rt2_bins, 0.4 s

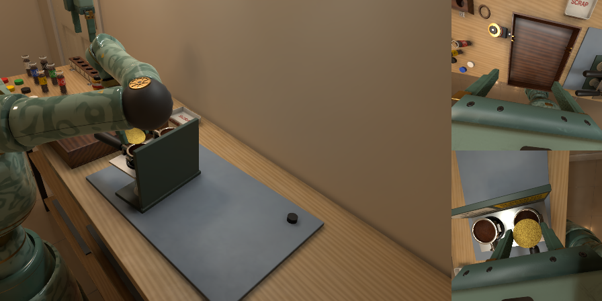R 383 -224 203, 7 -32 -95, -98 -19 -1, 56. L 466 235 336, -1 1 -100, 0 -100 -1, 110. Base. Camera 45 -959 694, 55 61 -56, 76 -65 4

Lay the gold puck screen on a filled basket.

0 128 129 119 128 128 128 131 128 128 128 128 128 128 0 128 128 128
